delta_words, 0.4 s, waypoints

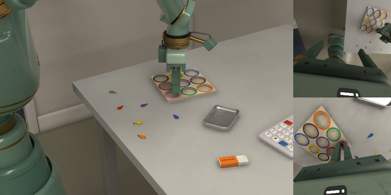R 58 622 1074, -1 100 0, -8 -1 -100, 11. L -78 399 1278, 0 100 0, 31 0 -95, 110. Camera 654, -2 52 85, 100 3 0

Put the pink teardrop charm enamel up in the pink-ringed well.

R left 4 down 3 away 4 close 3 L up 1 near 1 tipaway 0
